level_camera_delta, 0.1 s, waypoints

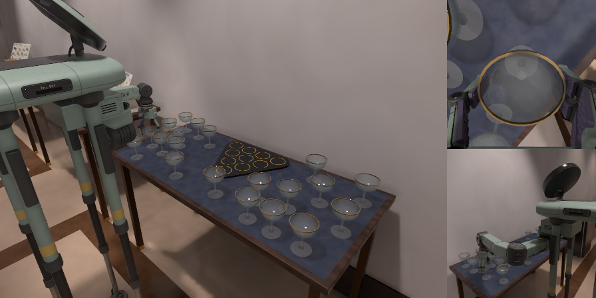R -430 629 1520, 0 100 1, -97 0 25, 88. Base. Camera 714, -1 44 90, 100 3 0

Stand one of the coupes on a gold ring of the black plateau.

R501481499499501500491
